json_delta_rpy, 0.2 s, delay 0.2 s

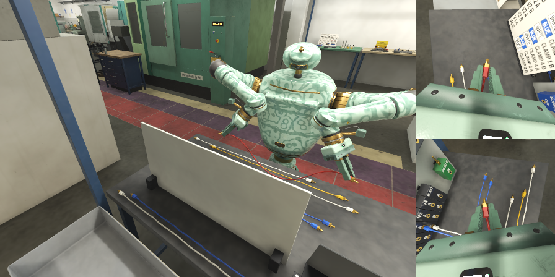R 484 -179 215, 30 -57 -76, -89 -46 -1, 15. L 488 338 219, 23 60 -76, 93 -36 0, 15. Base. Camera 1212 276 701, -68 -52 -52, -60 80 -1

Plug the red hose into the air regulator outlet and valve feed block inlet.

{"right": {"position": {"x": 5.0, "y": 33.6, "z": 9.6}, "rotation": {"roll": -0.2, "pitch": 0.1, "yaw": 8.3}, "grip": 0.00}, "left": {"position": {"x": 7.1, "y": -21.1, "z": 7.8}, "rotation": {"roll": -0.1, "pitch": -0.1, "yaw": -7.9}, "grip": 0.00}}
